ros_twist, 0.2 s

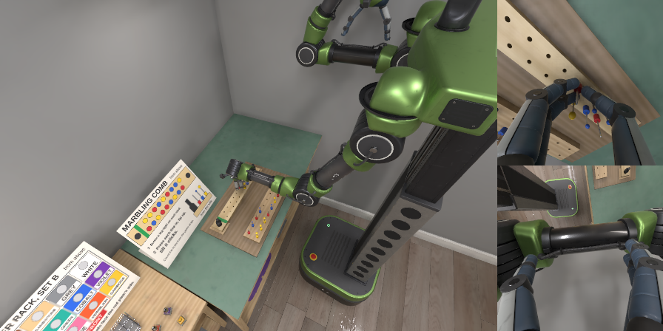R 260 -219 1526, 0 0 -100, 100 0 0, 126, tips 0 -75 146, 12 74 147, -12 74 147. L 622 215 859, 0 1 -100, 72 -70 0, 1, tips 0 10 145, 12 -10 147, -12 -7 147. Base. Camera 77 759 1898, 42 -50 -76, -83 -55 -9

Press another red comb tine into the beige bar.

right_twist: {linear: {x: 0.000, y: 0.000, z: 0.000}, angular: {x: 0.00, y: 0.00, z: 0.00}}
right_gripper: {position: 0.126}
right_thumb: {thumb_x: 0.000, thumb_y: 0.000, thumb_z: 0.000}
right_index: {index_x: 0.000, index_y: 0.000, index_z: 0.000}
right_middle: {middle_x: 0.000, middle_y: 0.000, middle_z: 0.000}
left_twist: {linear: {x: 0.001, y: -0.001, z: -0.019}, angular: {x: 0.00, y: 0.00, z: 0.00}}
left_gripper: {position: 0.000}
left_thumb: {thumb_x: 0.000, thumb_y: 0.000, thumb_z: 0.000}
left_index: {index_x: 0.000, index_y: 0.000, index_z: 0.000}
left_middle: {middle_x: 0.000, middle_y: 0.000, middle_z: 0.000}
cmd_vel: {linear: {x: 0.000, y: 0.000}, angular: {z: 0.00}}
